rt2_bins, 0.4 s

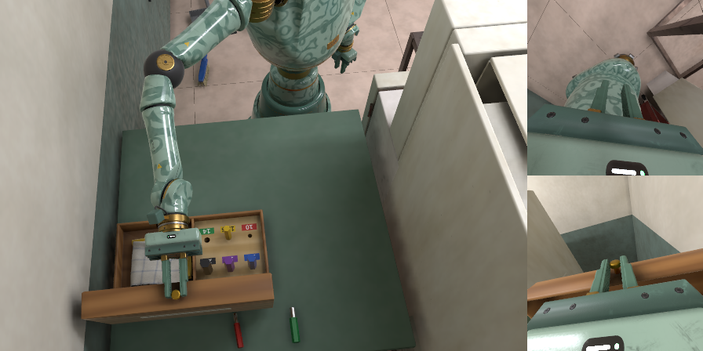R 415 -878 1131, 74 -66 -11, -67 -74 -2, 19. L 39 256 566, -1 0 -100, 99 -16 -1, 24. Base. Camera 751 -957 2086, -35 36 -87, 74 67 -2

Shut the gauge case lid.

0 126 130 128 128 128 128 254 128 128 128 128 128 128 200 128 128 128
